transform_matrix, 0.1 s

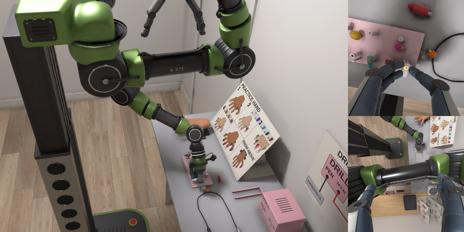R 277 -199 1628, 0 0 -100, 100 0 0, 126, tips 0 -75 146, 12 74 147, -12 74 147. L 440 -57 818, 0 5 -100, 11 -99 -5, 9, tips 0 14 145, 12 -12 147, -12 -13 146. Base. Camera 88 -982 2021, 19 74 -65, 98 -22 3
right matrix: 0.000 1.000 -0.003 0.277 1.000 0.000 0.000 -0.199 0.000 -0.003 -1.000 1.628; gripper: 0.126; thumb: 0.000 -0.075 0.146; index: 0.012 0.074 0.147; middle: -0.012 0.074 0.147
left matrix: 0.994 0.106 -0.004 0.440 0.106 -0.993 0.048 -0.057 0.001 -0.048 -0.999 0.818; gripper: 0.009; thumb: 0.000 0.014 0.145; index: 0.012 -0.012 0.147; middle: -0.012 -0.013 0.146
base: 0.000 0.000 0.000

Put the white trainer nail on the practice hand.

left gripper: 0.000; thumb: 0.000 0.009 0.143; index: 0.012 -0.006 0.145; middle: -0.012 -0.008 0.145
